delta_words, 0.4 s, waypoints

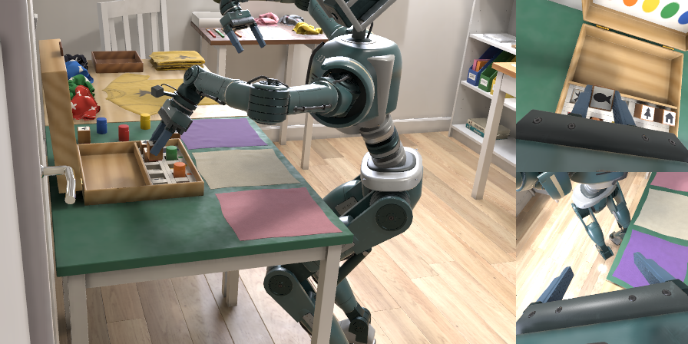R 8 516 2166, 52 74 -41, -61 -1 -79, 110. L -230 657 1590, -52 83 -19, -34 0 94, 36. Base. Camera 1525, 2 41 91, 100 -6 0

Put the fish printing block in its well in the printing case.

R right 0 L right 2 down 48 away 12 tipaway 1 cw 2 close 2 B500500500
